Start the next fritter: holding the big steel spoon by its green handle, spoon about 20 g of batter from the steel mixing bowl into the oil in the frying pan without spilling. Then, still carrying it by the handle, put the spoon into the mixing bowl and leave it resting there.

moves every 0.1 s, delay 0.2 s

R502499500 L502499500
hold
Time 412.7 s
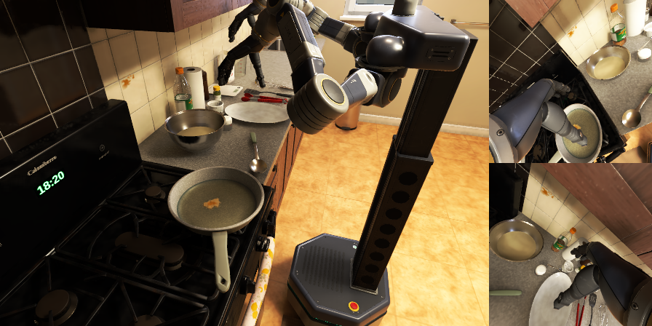C535 R502567561500600500405500531096t515488623i521606624m504606625r487607622l472604602e580555596 L501575458500600500595500469096t515512623i521394624m504394625r487393622l472396602e539560381

Ri501500500r500489501l500498501
R501500500i502500500m501500500r500458494l502476507 L501500500
Rm502500500r502436467l506446496
Rm502500500r503447447l507438468
Ri501500500r502475452l504460454
hold
Rl501500483
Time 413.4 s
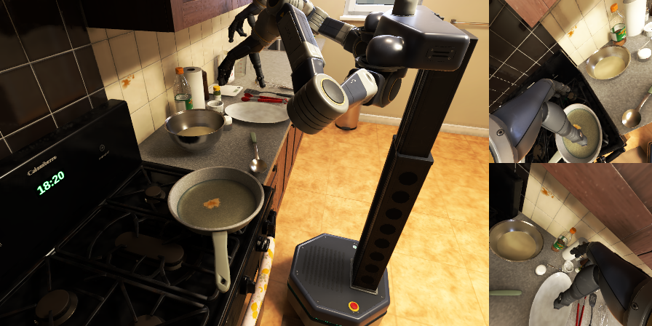C535 R502567561500600500405500531096t515488623i523606624m506606625r489544593l477552599e580555596 L501575458500600500595500469096t515512623i521394624m504394625r487393622l472396602e539560381

Rt500501500i500499500m500499500r500500498l501500495
R502504498499499500500t500509501i500488501m500491500l501500497
R503511495496498501500t500511501i500485501m500488500
R505523492492497501500t500515501i500486500m500488500
R507535488489495502500t500512500i500489500m500488500l500500499
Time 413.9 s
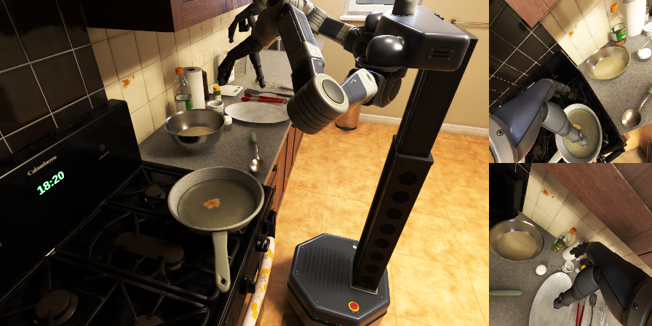C535 R502568560500600500405500530096t515490623i524602625m506604625r490540567l479539561e580556596 L501575458500600500595500469096t515512623i521394624m504394625r487393622l472396602e539560381

R507543486487494502500t500512500i500495500m500488500e512543509
R507546484486494502500t500507500i500495500m500495500e515546507
R508548484486494502500m500495500e518550504
R508548484486494502500t500505500i500497500m500499500r500500499e518551499
R507548483486493502500t501512499i500494500m500494499r500500497l501501498e520552495
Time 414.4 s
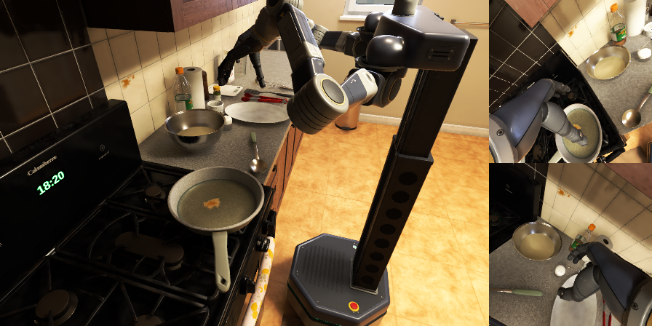C535 R505588553499598479402503521061t515509624i524585625m506585625r490540567l478539560e586576601 L501575458500600500595500469096t515512623i521394624m504394625r487393622l472396602e539560381

R507548483485493503500t500503500i500498500m500498500r500500499l501500500e522552490
R507548484485494502500t500497500i500501500m500499500r500500501e524550486
R507549484486494502500e524547482
R507549484486494502500e524544478
R507549484486494502500e523541475
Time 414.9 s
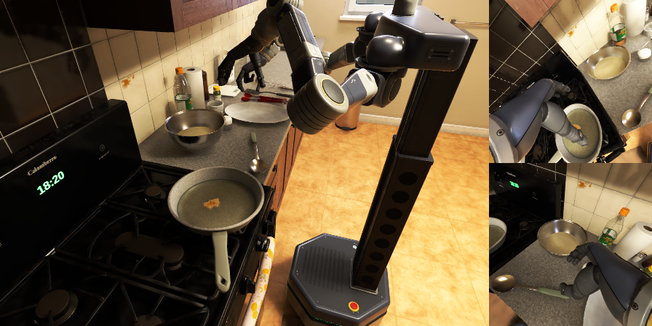C535 R508614543500588452400504507051t515515624i523581625m506582625r490540565l479539559e598604597 L501575458500600500595500469096t515512623i521394624m504394625r487393622l472396602e539560381

R506548486487494502500e519535474
R505546490489495502500e515528475
R503537494492496502500e510519481
R502526498496498501500
R501514500498499500500
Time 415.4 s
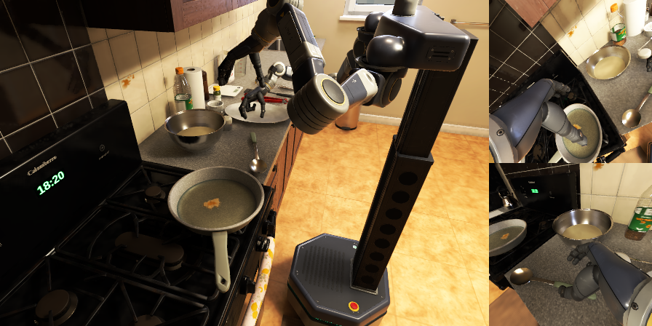C535 R511641534504573432400501495056t515511624i524583625m506582625r490540566l479539560e610625584 L501575458500600500595500469096t515512623i521394624m504394625r487393622l472396602e539560381

hold
R501500500
hold
hold
hold
hold
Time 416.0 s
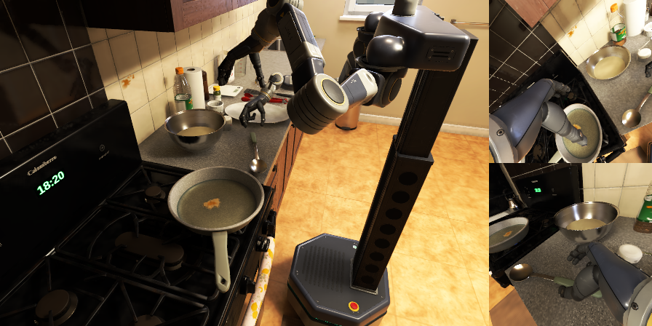C535 R512648533505570429400500493056t515511624i524583625m506582625r490540566l479539560e611628580 L501575458500600500595500469096t515512623i521394624m504394625r487393622l472396602e539560381

R502498500
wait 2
R502500500t500501500i500499500m500499500
R502502499t500509500i500491500m500491500
R502505497t500512500i500488500m500488500
R502512495t500504500i500499500m500499500r500500499
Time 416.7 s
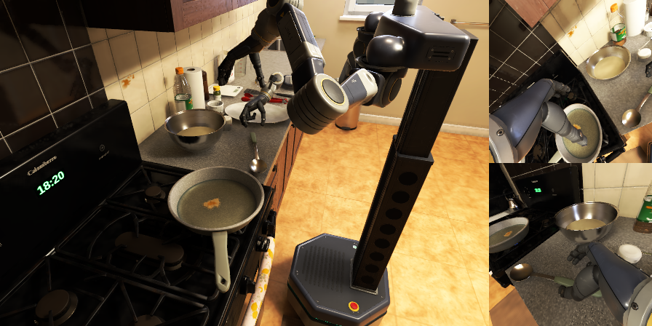C535 R512648533505570429400500493056t515511624i524583625m506582625r490540566l479539560e612628580 L501575458500600500595500469096t515512623i521394624m504394625r487393622l472396602e539560381

R502517493t500508499i500497499m500497499r500501498l500500498
R501521493t500503500i500497500m500497500r500501500l499500500
R501523494t500503500i500495500m500495500l500500501
R501521496i500497500r500500501l500500501
R501519498t500504500m500498500l501500500e501502496
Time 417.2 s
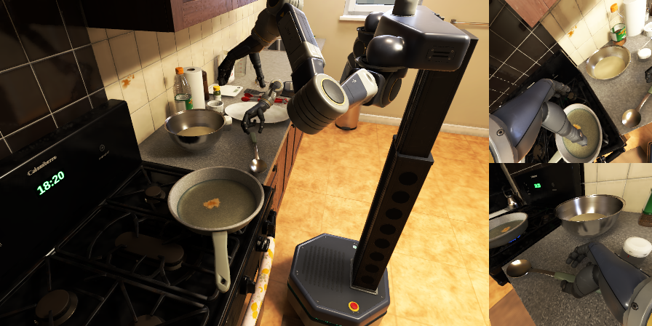C535 R512656531505570429400500493036t515523624i524574625m506574625r490540565l479539559e613631577 L501575458500600500595500469096t515512623i521394624m504394625r487393622l472396602e539560381

R501514500t500499500i500501500m501500500
R502508501t500505499i500498500m500497499r500500499
Rt500498500i500499500m500501500r500499500
R501501500t500499500r500499500
Rm500501501r500500501
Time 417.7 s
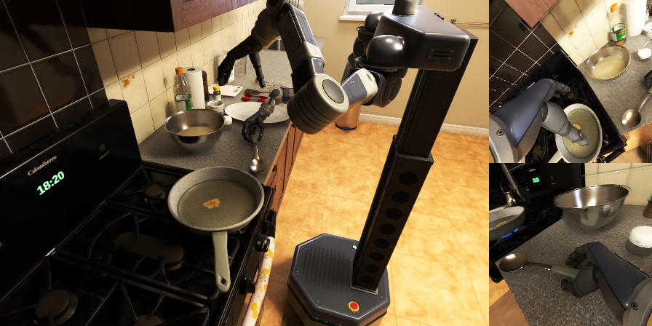C535 R512665530505570429400500493031t515524624i524571625m506570625r490540566l479539559e613633574 L501575458500600500595500469096t515512623i521394624m504394625r487393622l472396602e539560381

hold
Rt500503500i500497500m500496500r500501500
R501498500t500504501m500495500
R501496500i500496501m500495500
R501496500t500504500i500496500m500495500
Rt500506500i500496500m500495500
Ri500494500m500494500
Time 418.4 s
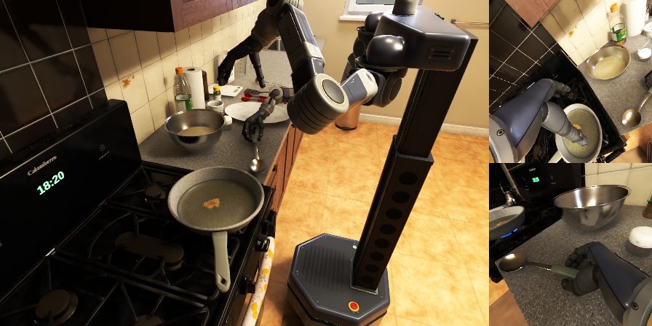C535 R512665530505570429400500493026t515526625i524567625m506567625r490540566l479539559e613633574 L501575458500600500595500469096t515512623i521394624m504394625r487393622l472396602e539560381

Rt500500499m500499500
Rt500500499i500495500m500500499
Rt500507498i500499499m500496498
Rt501514498i499498499m500494498r500500498l500500498
Rt501515497i499497499m500493498r500500497
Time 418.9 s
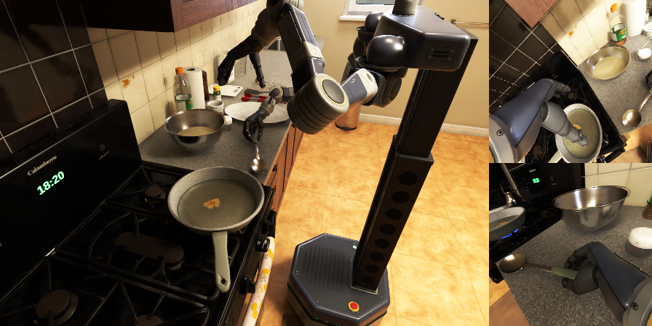C535 R512664530505570429400500493019t515528625i524561626m506563626r490540566l479539559e613633574 L501575458500600500595500469096t515512623i521394624m504394625r487393622l472396602e539560381

Ri499496499l501500497
Rt500511497m500491497r500500497
Ri499495498r500500497l501501497
Rm499491496
R501499500t500512496r500500497l500500498
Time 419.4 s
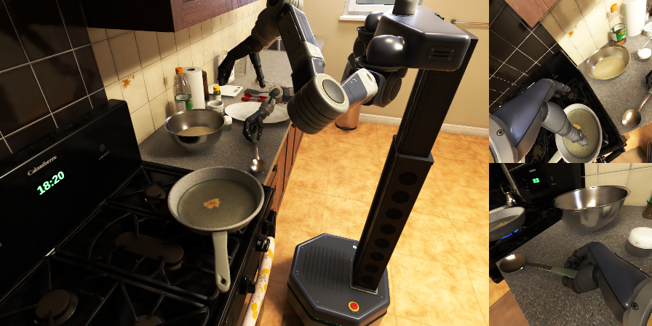C535 R512664530505570429400500493016t516532625i523561626m507564626r490540563l479539557e613633574 L501575458500600500595500469096t515512623i521394624m504394625r487393622l472396602e539560381

R502493500i500496499r500500497l500500498
R503486501i500497499l500500498
R501476503500502500500t500510497i500498499r500501497l500501498
R499466506500504500500
R498458512501507500500e498489516
